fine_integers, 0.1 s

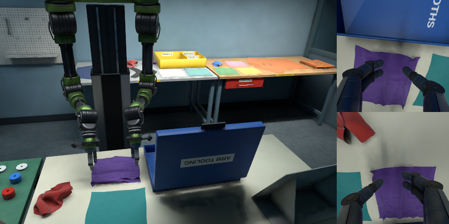R 497 -114 77, 0 0 -100, -100 2 0, 40, tips 0 -29 145, 12 27 146, -12 28 147. L 495 99 78, 0 0 -100, 100 1 0, 40, tips 0 29 145, 12 -28 147, -12 -28 146. Base. Camera 1541 12 864, -87 21 -44, 22 98 3
49691,-11434,7722,-21982,22356,2,3952,0,-2907,14537,1152,2747,14650,-1151,2764,14669,49459,9912,7775,22051,22291,-6,3980,0,2907,14535,1152,-2789,14655,-1152,-2777,14640,0,0,0

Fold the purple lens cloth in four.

46587,-11511,8587,-22142,22323,-15,3966,0,-2914,14532,1152,2757,14644,-1152,2818,14662,46332,9985,8640,22101,22327,-72,3970,0,2913,14530,1152,-2799,14649,-1151,-2788,14634,-2,0,-3
